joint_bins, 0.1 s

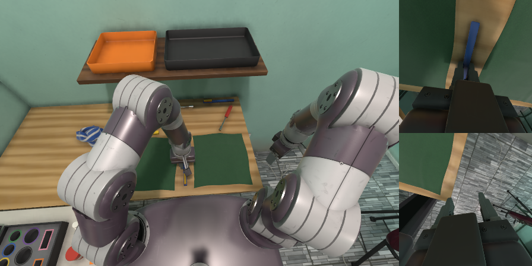R joints 34 -7 45 113 1 29 -62, 287 -338 874, 1 0 -100, 47 -88 0, 60. L joints -31 27 32 110 0 13 31, 329 28 772, -1 1 -100, -1 -100 -1, 13. Torso joints 633. Base. Head -6 56. Camera 12 -8 1497, 55 -5 -83, -10 -100 0

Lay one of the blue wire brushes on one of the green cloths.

128 128 128 128 128 128 128 163 129 123 125 131 128 133 124 24 128 128 128 128 128 128
